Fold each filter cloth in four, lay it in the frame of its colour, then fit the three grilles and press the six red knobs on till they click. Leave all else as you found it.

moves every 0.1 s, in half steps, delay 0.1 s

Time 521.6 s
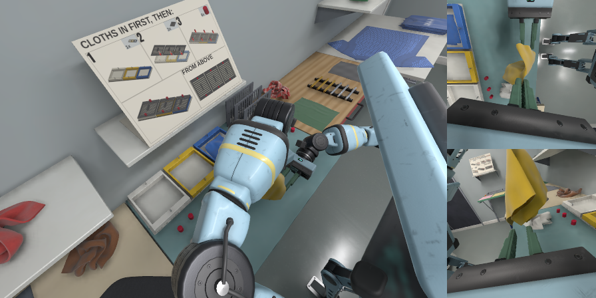C549 R535657338432521430428499570022e648654388 L521624333504600503552500414004e487577261

R497500495 L499500498500520500500
R497500495 L500500500500514500500
L500500500500508500500
L500500500500504500500
hold
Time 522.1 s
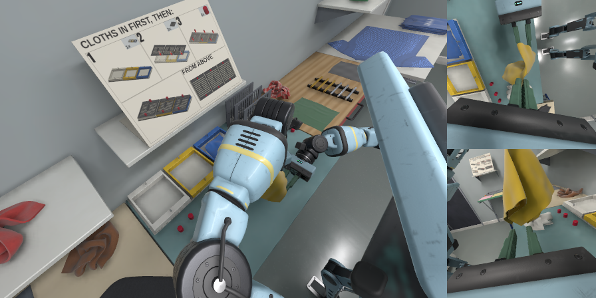C549 R534658336432521430428499570022e647655388 L521624333504600502537500407004e487579261

hold
hold
hold
hold
hold
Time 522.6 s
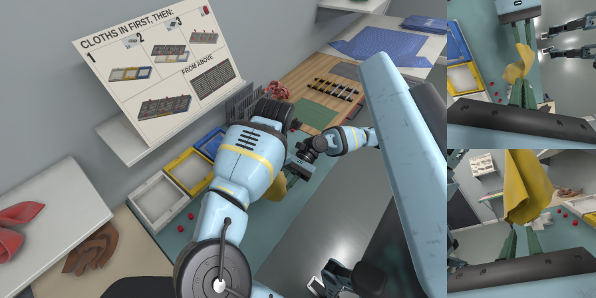C549 R534657337432521430428499570022e647655388 L521624333504600502536500407004e486579261

hold
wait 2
R502500499
hold
R502500496498504501500
R503498493498506501497
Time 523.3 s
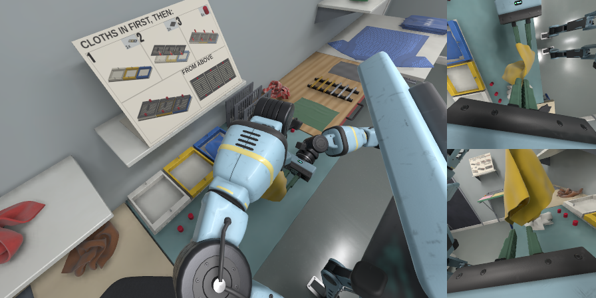C549 R534657336431521430429499570022e647655388 L521624333504600502536500407004e486579261

R505498490498508501500
R509498488498510501500e518484506
R510498486500512500500e519478507
R510496486500514500500
R509498485498514501500
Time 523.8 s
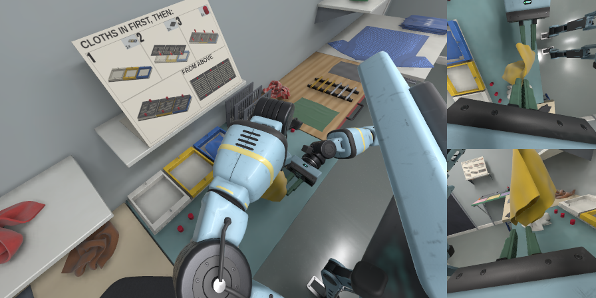C549 R537657333424520438437500577019e652651389 L521624333504600502536500407004e486578261

R509498485498514501500
R509498488498514501497
R508496486499512503500
R504498483499508503500e498498501
R498500485498504501500e493512497
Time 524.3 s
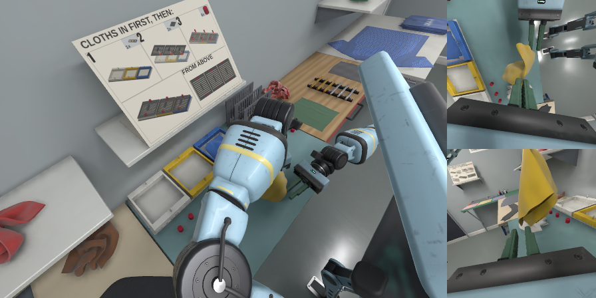C549 R539656329417517447446500584016e654647391 L521624333504600502536500407004e486579261

R490502487e487522494
R486502490500502500500e484522493
R488502491e487518494
R490502495
hold
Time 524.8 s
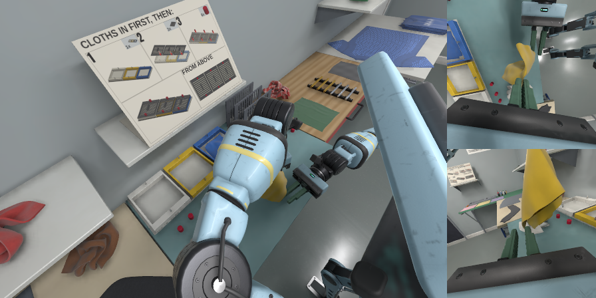C549 R536657326416517448447500585016e651652389 L521624333504600502536500407004e486578261

hold
R500500500
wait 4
R497502499
R493502497
R491502494
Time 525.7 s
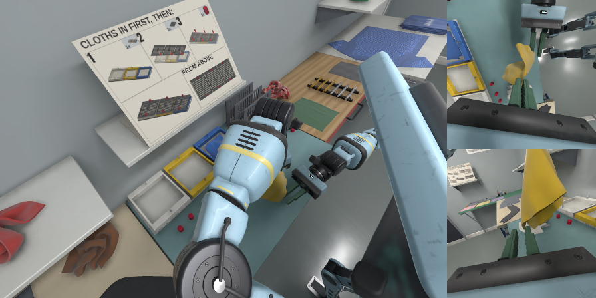C549 R535657326416517448447500585016e650652389 L521624333504600502536500407004e486579261

R489502493
R489502493
R488502491
R486502492
R487502494
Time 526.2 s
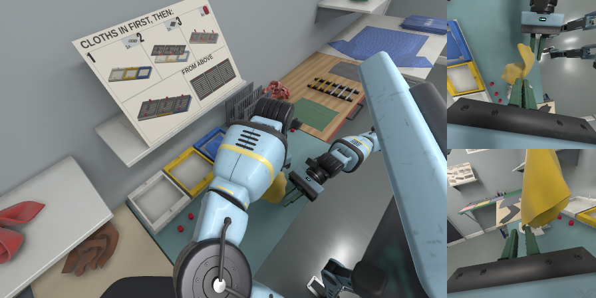C549 R531658324416517448447500585016e646656387 L521624333504600502536500407004e486579261

R491502494
R495502496
R497502499
hold
hold
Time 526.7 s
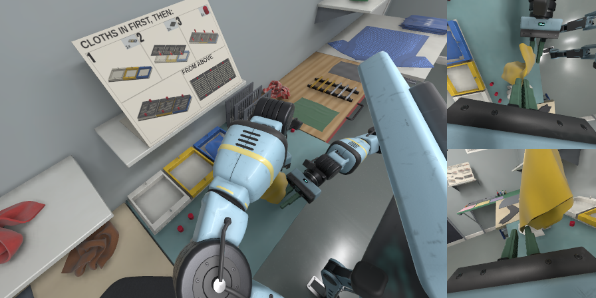C549 R530658323416517448447500585016e644658387 L521624333504600502536500407004e486579261

R499500498500500500494
hold
R500500500
hold
hold
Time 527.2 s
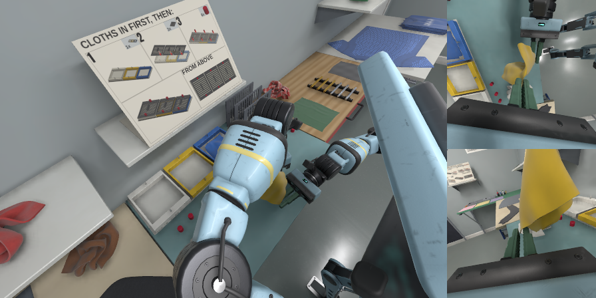C549 R530658323416517448447500585009e644658387 L521624333504600502536500407004e486579261

R500500500500500500491
hold
hold
hold
hold
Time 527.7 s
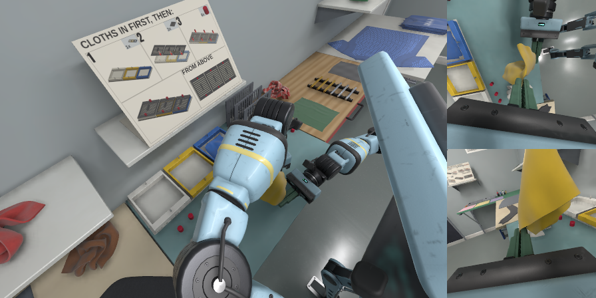C549 R530658323416517448447500585002e644658387 L521624333504600502536500407004e486579261

R501498502501500497500
R504494507502498496500 L499500498501498497500
R506490513505496492500 L498500497502496496500
R507484519509494488500 L495502496501492494500
R508480524511494484500 L495502496503490493500
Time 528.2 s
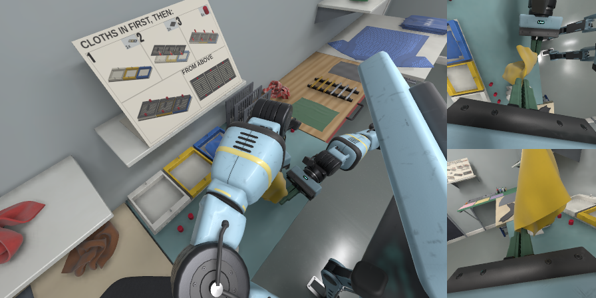C549 R531657325418522447446500584002e644654389 L520624332506600503538501408004e486579260

R511478529513494483500 L492502495505490492500
R512476530513492483500 L494502494505488492500e490500480
R511474529513492480500 L494502494504488491500
R512472528513492480500 L494502494504488491500
R510470527514492482500 L494504494505490492500
